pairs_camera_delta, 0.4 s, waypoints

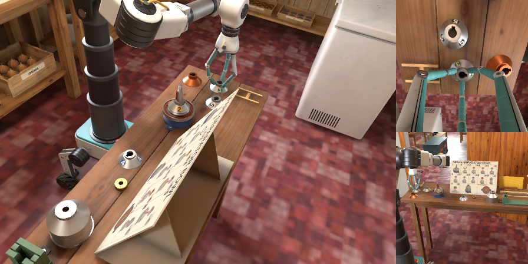R 85 -193 1190, -11 71 70, -61 -60 51, 30, tips 0 -21 199, 19 11 199, -19 11 199. Base. Camera 715, 11 -71 -70

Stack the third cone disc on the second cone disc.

position x=+2 y=-12 z=-12 rotation rx=-0.1 ry=+0.0 rz=+0.0 grip=-17 thumb thumb_x=+0 thumb_y=+6 thumb_z=-1 index index_x=-8 index_y=-5 index_z=-3 middle middle_x=+9 middle_y=-5 middle_z=-3 | base forward=+0 left=+0 turn_left=+0.0
